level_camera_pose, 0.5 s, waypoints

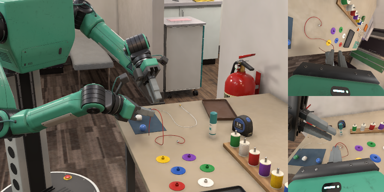R 17 486 1120, 82 40 40, 44 0 -90, 0. L 39 441 1141, 31 70 -64, 30 -72 -63, 14. Camera 1480, 0 36 93, 100 1 0
R504621530582540540544500410000 L510610535531570436530428437014

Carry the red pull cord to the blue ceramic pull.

R504622530 L510608541529570435523429434034
